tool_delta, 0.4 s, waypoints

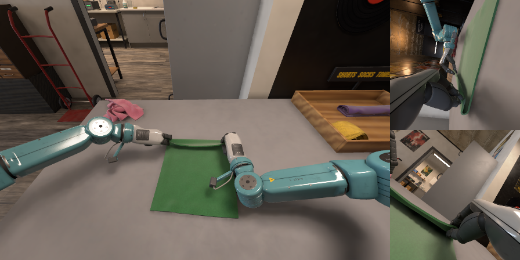R 111 430 392, -9 69 72, 5 -72 69, 0, tips 15 38 125, 21 49 125, 5 46 125. L -107 429 396, 39 75 54, -92 31 23, 0, tips 13 -46 123, 22 -48 125, 4 -45 124. Base. Head 0 43. Camera 1283, 0 68 73, 100 0 0

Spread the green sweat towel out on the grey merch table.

R500492497499500500500t504534483i498478488m500491494 L513500499500497503501t506472485i496521488m501509495 B500500500
